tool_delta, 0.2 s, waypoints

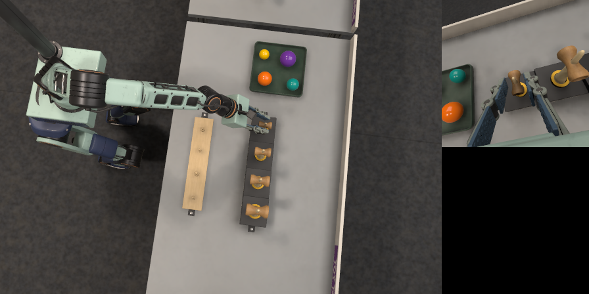R 142 1390 326, 65 75 -9, -13 0 -99, 35. Base. Camera 1499, 0 98 17, 100 0 0

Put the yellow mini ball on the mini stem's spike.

R498500497500500500500 B500500500
